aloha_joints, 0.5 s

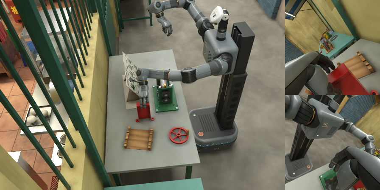R joints 105 96 -89 100 -31 99 91, 396 -235 415, 0 -1 -100, -49 87 0, 31, tips 16 23 123, 26 70 125, 6 70 125, -13 40 67. L joints 93 44 -102 79 72 -104 138, 669 270 190, 2 23 -97, -5 -97 -23, 55, tips 17 -11 123, 27 -83 125, 6 -83 125, -13 -40 66. Torso joints 643. Base. Camera 692 1458 1547, -2 -68 -73, -99 12 -9
[1.632, 0.776, -1.787, 1.381, 1.255, -1.818, 2.401, 0.57, 0.017, -0.011, 0.123, 0.027, -0.083, 0.125, 0.006, -0.083, 0.125, -0.013, -0.040, 0.066, 1.832, 1.680, -1.553, 1.742, -0.543, 1.737, 1.597, 0.32, 0.016, 0.023, 0.123, 0.026, 0.070, 0.125, 0.006, 0.070, 0.125, -0.013, 0.040, 0.067, 0.643, 0.000, 0.000, 0.000]

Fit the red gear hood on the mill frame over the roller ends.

[1.631, 0.776, -1.787, 1.380, 1.254, -1.817, 2.401, 0.43, 0.017, -0.018, 0.123, 0.027, -0.075, 0.125, 0.006, -0.075, 0.125, -0.013, -0.041, 0.067, 1.832, 1.681, -1.553, 1.742, -0.543, 1.737, 1.597, 0.32, 0.016, 0.023, 0.123, 0.025, 0.071, 0.125, 0.006, 0.071, 0.125, -0.013, 0.040, 0.066, 0.643, 0.000, 0.000, 0.000]
